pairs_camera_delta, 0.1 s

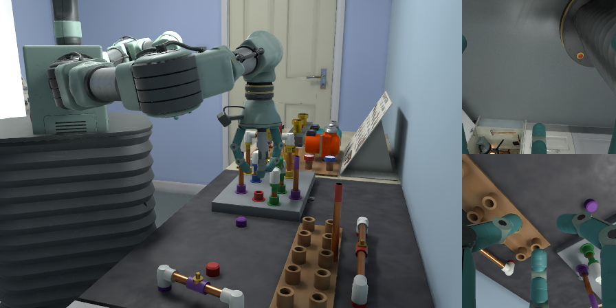R 60 29 880, 1 97 25, -8 -24 97, 41, tips 0 -29 147, 25 14 146, -25 14 146. L -214 -152 1479, 0 97 25, 30 24 -92, 142, tips 0 82 147, 71 -41 147, -71 -41 147. Base. Camera 441, 0 -97 -25

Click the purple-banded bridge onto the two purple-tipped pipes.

R: position x=-1 y=-1 z=+2 rotation rx=-0.1 ry=+0.0 rz=-0.1 grip=+1 index index_x=+0 index_y=+0 index_z=+0 middle middle_x=+0 middle_y=+0 middle_z=+0 | L: position x=-1 y=+0 z=+2 rotation rx=-0.1 ry=-0.1 rz=+0.0 | base forward=-28 left=-31 turn_left=-5.3
